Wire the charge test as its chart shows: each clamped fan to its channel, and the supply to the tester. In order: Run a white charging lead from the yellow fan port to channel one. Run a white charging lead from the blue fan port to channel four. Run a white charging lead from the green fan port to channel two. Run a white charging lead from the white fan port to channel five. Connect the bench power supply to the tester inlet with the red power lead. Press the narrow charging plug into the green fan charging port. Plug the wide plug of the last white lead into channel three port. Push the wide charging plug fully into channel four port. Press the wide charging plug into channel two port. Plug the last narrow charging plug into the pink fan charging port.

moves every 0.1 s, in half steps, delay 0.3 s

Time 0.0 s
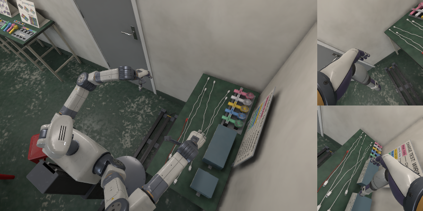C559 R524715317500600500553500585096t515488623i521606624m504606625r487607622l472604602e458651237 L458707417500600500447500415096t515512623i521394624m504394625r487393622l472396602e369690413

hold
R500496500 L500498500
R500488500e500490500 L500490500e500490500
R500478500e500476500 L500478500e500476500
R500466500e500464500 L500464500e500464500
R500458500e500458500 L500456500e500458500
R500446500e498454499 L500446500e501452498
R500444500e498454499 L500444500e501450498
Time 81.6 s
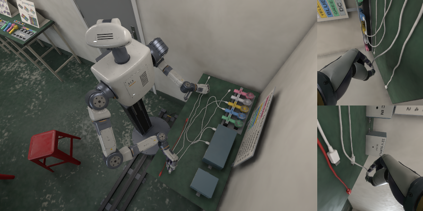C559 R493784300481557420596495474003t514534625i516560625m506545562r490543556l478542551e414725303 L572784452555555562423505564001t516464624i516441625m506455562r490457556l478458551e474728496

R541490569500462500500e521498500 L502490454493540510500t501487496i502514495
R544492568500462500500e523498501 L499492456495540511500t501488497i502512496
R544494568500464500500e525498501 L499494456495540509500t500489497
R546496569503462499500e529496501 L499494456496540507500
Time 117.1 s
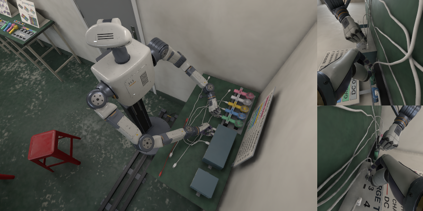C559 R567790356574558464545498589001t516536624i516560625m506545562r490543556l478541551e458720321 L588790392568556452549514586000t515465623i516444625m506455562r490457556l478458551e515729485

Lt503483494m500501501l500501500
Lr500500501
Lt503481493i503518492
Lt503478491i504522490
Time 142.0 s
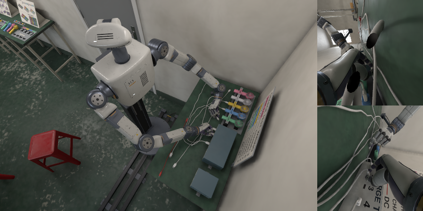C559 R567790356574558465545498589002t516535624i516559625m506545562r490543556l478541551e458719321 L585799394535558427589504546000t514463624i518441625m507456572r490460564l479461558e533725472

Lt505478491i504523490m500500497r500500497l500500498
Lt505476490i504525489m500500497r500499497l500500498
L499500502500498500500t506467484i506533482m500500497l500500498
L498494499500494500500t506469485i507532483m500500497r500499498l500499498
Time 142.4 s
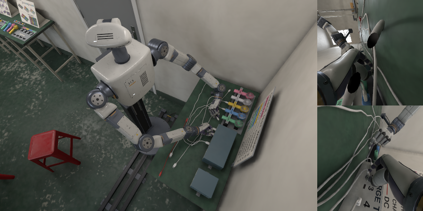C559 R567790356574558465545498589002t516535624i516559625m506545562r490543556l478541551e458719321 L585799394535558427589504546000t514463624i517441625m507456568r490460560l479460554e533725472

L496488501500490500500i506531484m500500497
L493484502500484500500t505476490i505523489m500500497r500499498l500499499
L491482501498476499500t504484494i503516493m500499498l500499499
L489482501498470499500r499499499
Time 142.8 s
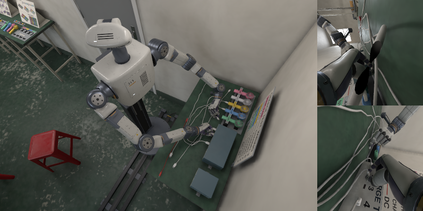C559 R567790356574558465545498589002t516535624i516559625m506545562r490543556l478541551e458719321 L584798394538559428587504549000t514463624i516442625m507456564r490459557l479460552e532725475

L487484502498466499500r499498499
L487484502496464499500e451506541
L489486503496466499500r500499500e452508533
L491486501496470499500
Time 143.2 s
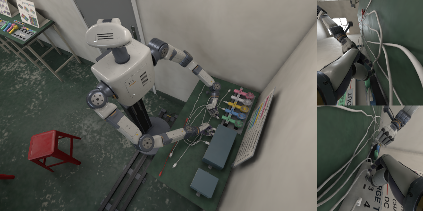C559 R567790356574558465545498589002t516535624i516559625m506545562r490543556l478541551e458719321 L583795395549558435578504562000t514464624i516442625m507455562r490458556l478459551e527725481

L496486499498474499500
L499486496498478499500
L502486494499484497500
L504488495501488498500
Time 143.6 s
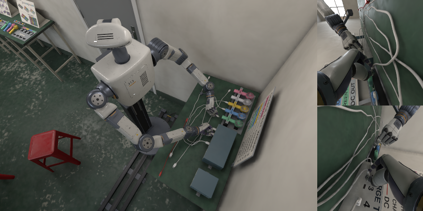C559 R567790356574558465545498589002t516535624i516559625m506545562r490543556l478541551e458719321 L582792396563557446562505578000t514464624i516441625m507455562r490457556l478459551e518725489

L503492497500492500500
hold
L499498497
hold
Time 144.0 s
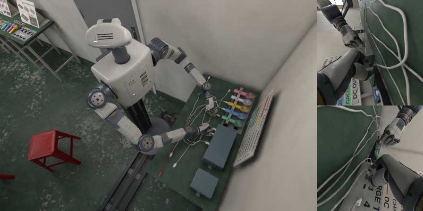C559 R567790356574558465545498589002t516535624i516559625m506545562r490543556l478541551e458719321 L583790395569556454553505585000t514464624i516441625m507455562r490457556l478459551e516725491

hold
L500500500
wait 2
L504500499487498507500
L509500499477494512500
L509502499470490516500
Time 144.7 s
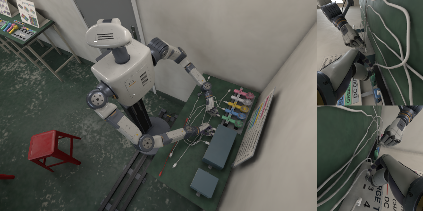C559 R567790356574558465545498589002t516535624i516559625m506545562r490543556l478541551e458719321 L583789395569556454552505585000t514464624i516441625m507455562r490457556l478459551e516724491

L509500497471490514500
L507500498481494509500
hold
hold
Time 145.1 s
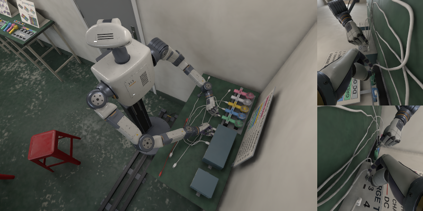C559 R567790356574558465545498589002t516535624i516559625m506545562r490543556l478541551e458719321 L584789394567555449549520585000t514464624i516442625m507455562r490457556l478459551e511729487

L498500499500500500500
hold
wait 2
L503500499503500505500t502484495i502516494
L505500497505500510500t502485495
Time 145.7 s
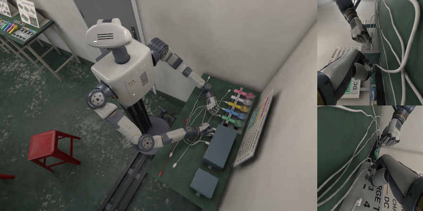C559 R567790356574558465545498589002t516535624i516559625m506545562r490543556l478541551e458719321 L584789394566553446545529584000t515464624i516442625m507455562r490457556l478459551e509732484

L508498496506500508500
L507500498t503485495i503515495
L505500497
L508500496
Lt503483494i502516493
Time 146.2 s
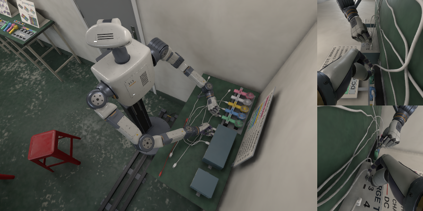C559 R567790357574558465545498589002t516535624i516559625m506545562r490543556l478541551e458719321 L585789394564557448544529585001t514464624i516442625m507455562r490457556l478459551e512731485

L508500496t503480493i502519492
Lt503477491i503522490
Lt503474488i504525488
Lt504471486i506527486
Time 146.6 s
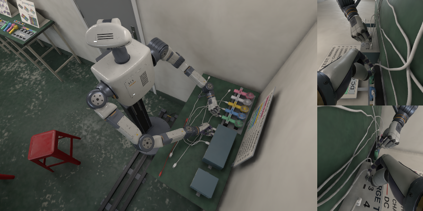C559 R567790357574558464545498589002t516535624i516559625m506545562r490543556l478541551e458719321 L586789393563557448544529585001t515464624i517442625m507455562r490457556l478459551e513730485

Lt504468484i506530484
Lt504469485
hold
hold
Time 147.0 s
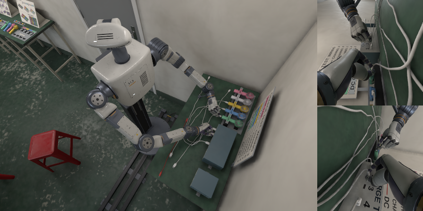C559 R567790357574558464545498589002t516535624i516559625m506545562r490543556l478541551e458719321 L586789393563557448544529585000t515464624i516442625m507455562r490457556l478459551e513730485

Lt505464481i507535480
L505500497t505462480i507536478
L508498496
Lt505462479
L508498494
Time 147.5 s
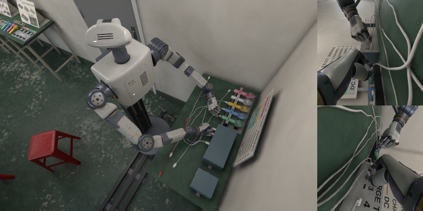C559 R567790357574558465545498589002t516535624i516559625m506545562r490543556l478541551e458719321 L586789393563557448544529585000t515463624i516442625m507455562r490457556l478459551e513730485

L508500494
L510500495
hold
hold
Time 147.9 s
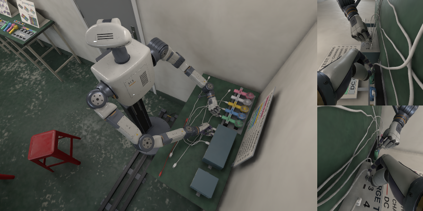C559 R567790357574558464545498589002t516535624i516559625m506545562r490543556l478541551e458719321 L586789393563557448544529585000t515463624i517442625m507455562r490457556l478459551e513730485

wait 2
L511500493
hold
L513500493
hold
